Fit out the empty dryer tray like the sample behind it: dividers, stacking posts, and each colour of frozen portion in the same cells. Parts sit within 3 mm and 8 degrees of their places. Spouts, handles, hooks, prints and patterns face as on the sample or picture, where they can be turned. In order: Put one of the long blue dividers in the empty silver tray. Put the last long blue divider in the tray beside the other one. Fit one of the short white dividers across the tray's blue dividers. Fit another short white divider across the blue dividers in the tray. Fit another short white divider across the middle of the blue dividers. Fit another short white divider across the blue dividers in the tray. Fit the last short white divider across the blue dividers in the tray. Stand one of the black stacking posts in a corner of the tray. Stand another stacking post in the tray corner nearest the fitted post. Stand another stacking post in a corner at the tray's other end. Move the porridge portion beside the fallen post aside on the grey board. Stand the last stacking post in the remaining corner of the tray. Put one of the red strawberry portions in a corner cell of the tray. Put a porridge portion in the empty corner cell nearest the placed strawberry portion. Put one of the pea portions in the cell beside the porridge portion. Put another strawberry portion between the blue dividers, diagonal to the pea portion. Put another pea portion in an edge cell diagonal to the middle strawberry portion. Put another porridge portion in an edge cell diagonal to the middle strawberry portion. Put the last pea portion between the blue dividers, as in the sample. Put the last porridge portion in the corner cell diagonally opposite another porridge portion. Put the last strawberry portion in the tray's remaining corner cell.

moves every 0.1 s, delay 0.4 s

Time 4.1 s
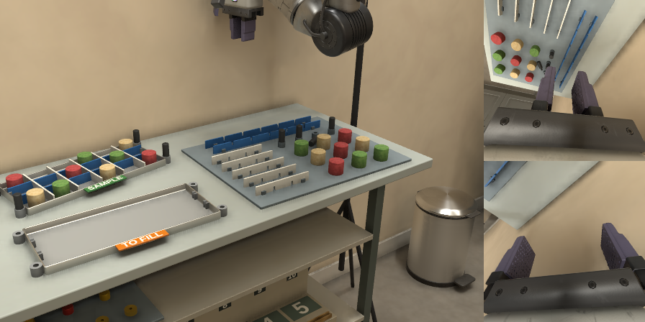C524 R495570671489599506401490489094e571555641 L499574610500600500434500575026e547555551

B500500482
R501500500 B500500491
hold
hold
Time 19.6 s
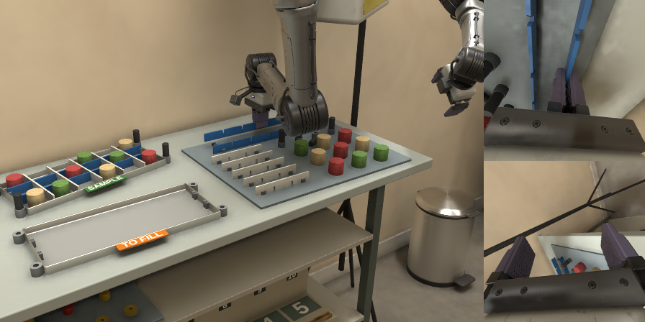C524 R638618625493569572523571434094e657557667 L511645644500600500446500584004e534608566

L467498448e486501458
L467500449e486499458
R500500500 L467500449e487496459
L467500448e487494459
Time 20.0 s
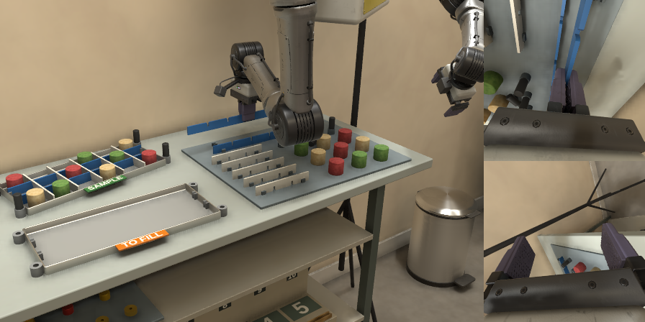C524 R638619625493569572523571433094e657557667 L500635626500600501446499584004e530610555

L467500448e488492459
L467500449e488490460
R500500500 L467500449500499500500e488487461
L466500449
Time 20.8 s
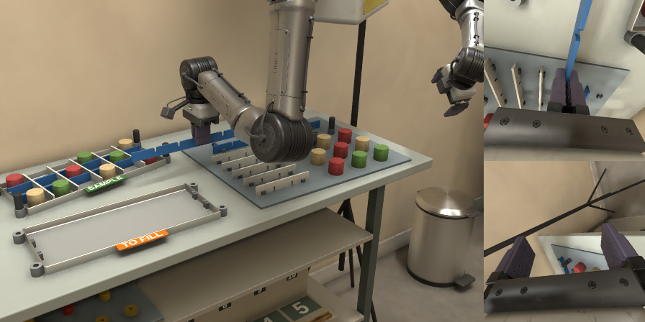C524 R638619625493569572523571433094e657557667 L470635581500600501446500584004e518605518

L467500449
L467500448
L467502449
L467506449
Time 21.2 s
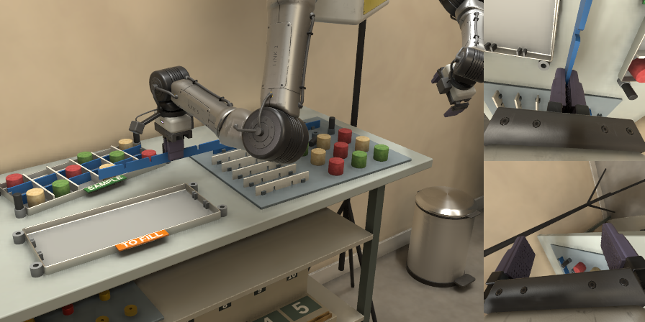C524 R638619625493569572523571433094e657557667 L454635556500600501446500584004e513596500

L470513453
L475522460
L483526472
L491524486
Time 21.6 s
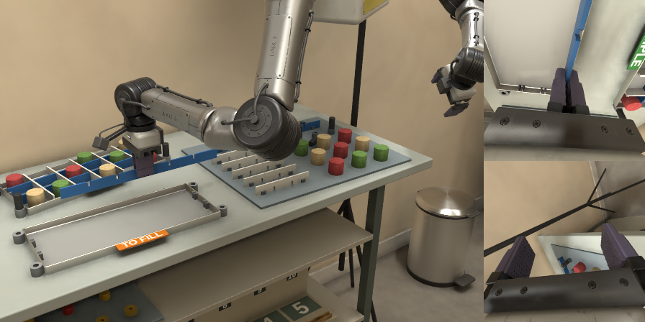C524 R638619625493569572523571433094e657557667 L441636537500600501446500584004e510590493

L497516496
L500507500
L500502501499500500500
hold
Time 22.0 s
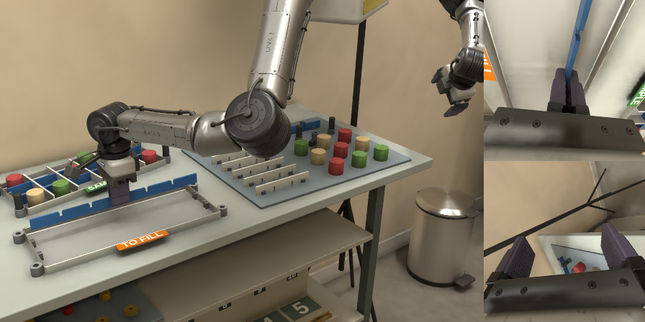C524 R638619625493569572523571433094e657557667 L431645521500600501445500584004e506587489

hold
L501501501
L501503501
L500504501
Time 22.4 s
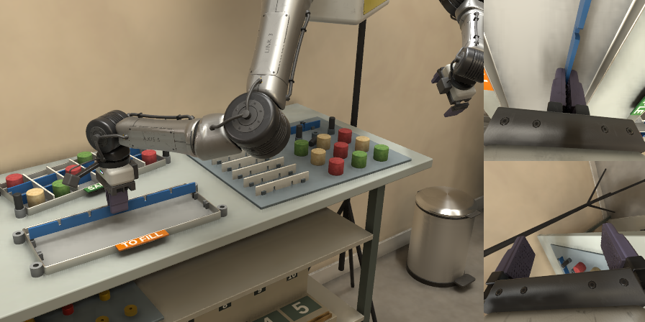C524 R638619625493569572523571433094e657557667 L430648521500600500446500584003e505588491

L500505501
L500505501
L500505500
L500504500
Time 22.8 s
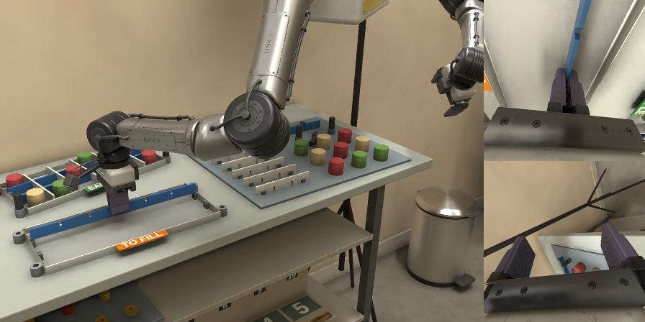C524 R638619625493569572523571433094e657557667 L431649521500600500445500584003e505588491

L500504500
L500505500
L499505500
L500504500
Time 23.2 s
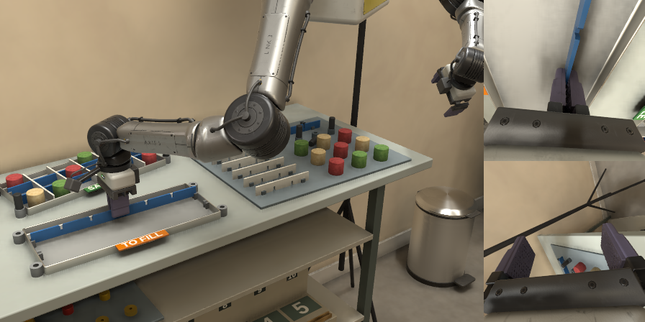C524 R638619625493569572523571433094e657557667 L431651521500600500445500584003e505589492

L500500500
hold
hold
hold
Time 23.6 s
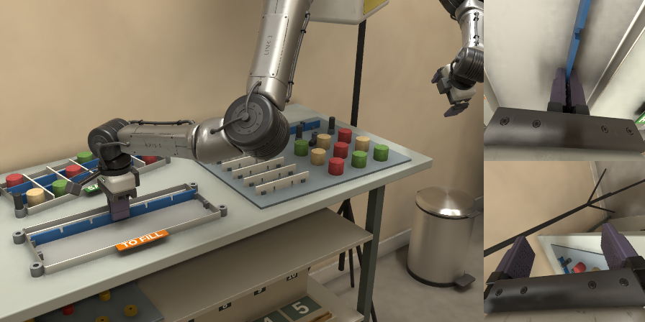C524 R638619625493569572523571433094e657557667 L431653521500600500445500584003e505589493

hold
hold
L500500499500500500523
hold
hold
L500500500
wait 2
L500499500
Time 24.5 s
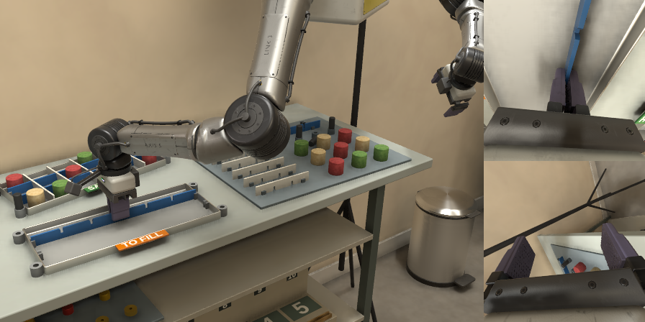C524 R638619625493569572523571433094e657557667 L431653521500600500445500584009e505589493

L500493500
L501486501
L508482511
L519482525
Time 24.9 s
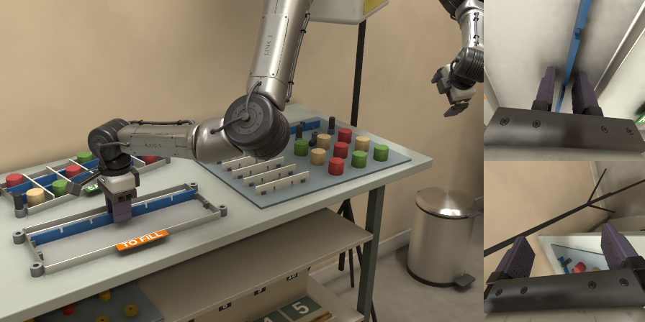C524 R638619625493569572523571433094e657557667 L431653521500600500445500584026e505589493

L529488538
L534494546
L536498548
L536500548
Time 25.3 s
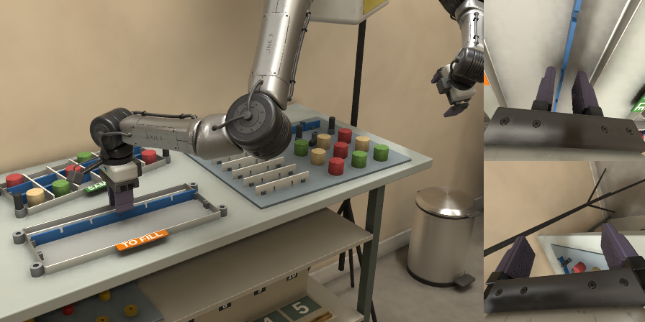C524 R638619625493569572523571433094e657557667 L433647524500600500445500584026e506588491

L536500548
L536500549
L536500549
L536500549
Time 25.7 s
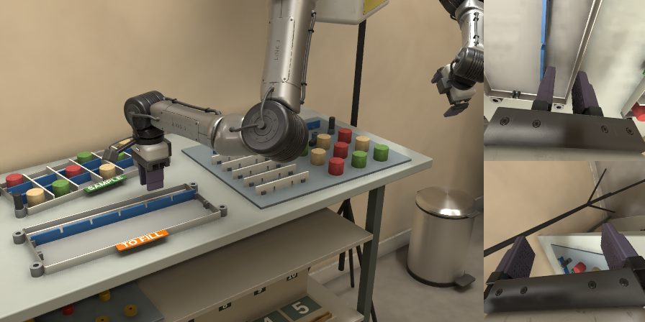C524 R638619625493569572523571434094e657557667 L448644544500600499445500584026e514593495

L536500549
L536500548e514512529
L536500548e514511530
L536501548e515510532
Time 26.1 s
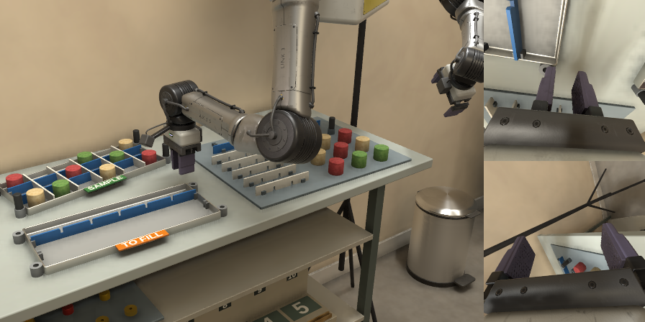C524 R638619625493569572523571434094e657557667 L466644568500600499445500584026e523601509

L536501548
L536500548
L536500548
L536500548
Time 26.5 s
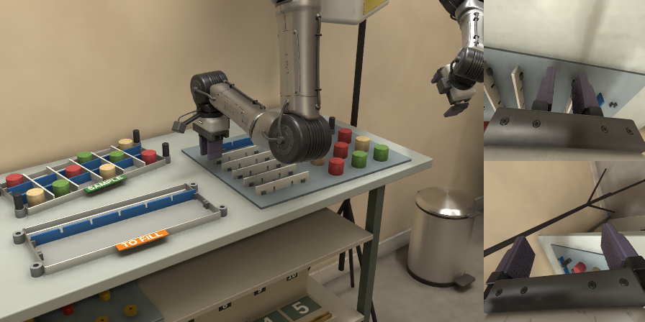C524 R638619625493569572523571433094e657557667 L480644586500600499445500584026e528605519

L536500548e514502535
L536500548e512500535
L533499545
L531499541
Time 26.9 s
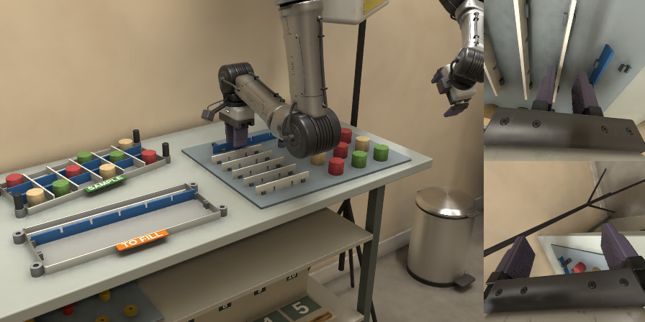C524 R638619625493569572523571434094e657557667 L496644607500600499445500584026e536608535

L524500532
L516500522
L508500510
L503500503
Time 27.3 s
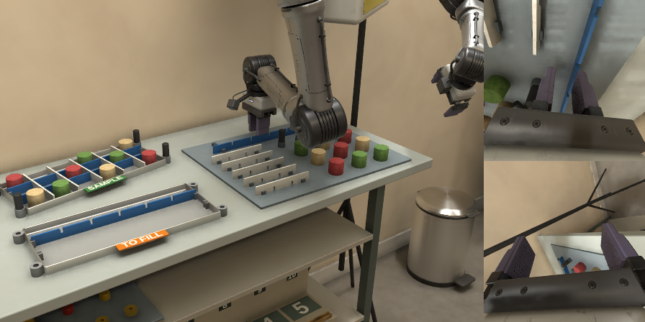C524 R638619625493569572523571434094e657557666 L513644629500600499445500584026e544608554

hold
hold
L500509500501500500488
L500517500
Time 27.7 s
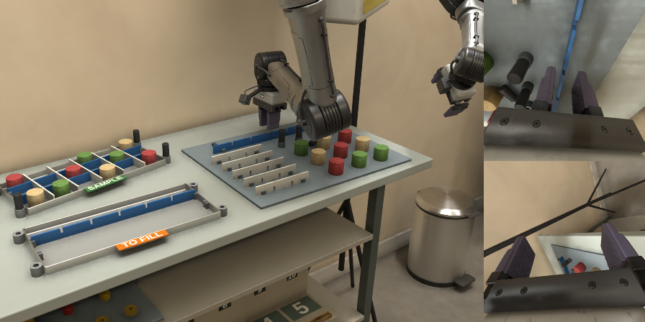C524 R638619625493569572523571434094e657557666 L518644635500600500445500584026e546607559

L500520499e495502497
L500518500
L500511500
hold
hold
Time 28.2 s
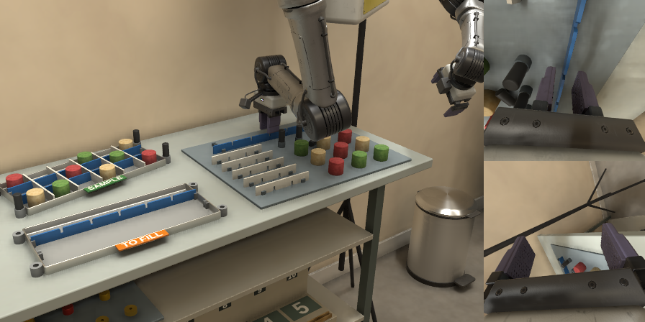C524 R638619625493569572523571433094e657557667 L518648635500600500445500584026e546607558

hold
hold
hold
L500500500500501500486
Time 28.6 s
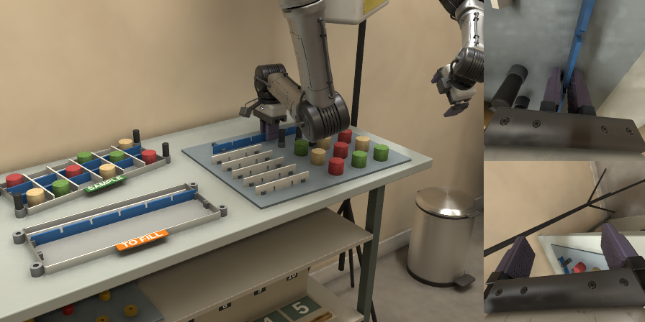C524 R638619625493569572523571433094e657557667 L518653635500600500445499584014e545608558

hold
hold
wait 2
L500500500
L500495500
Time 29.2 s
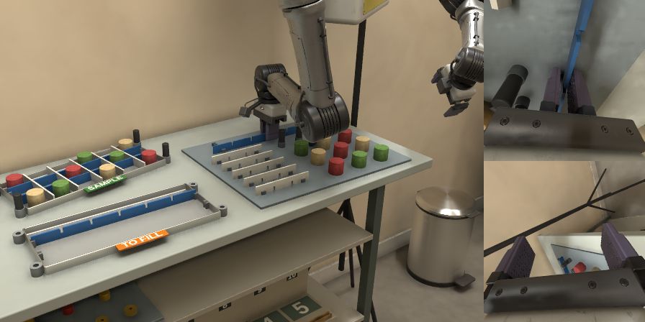C524 R638619625493569572523571433094e657557667 L518653635500600500446499584014e545608558

L500487500
L497477496
L492467487
L484466474
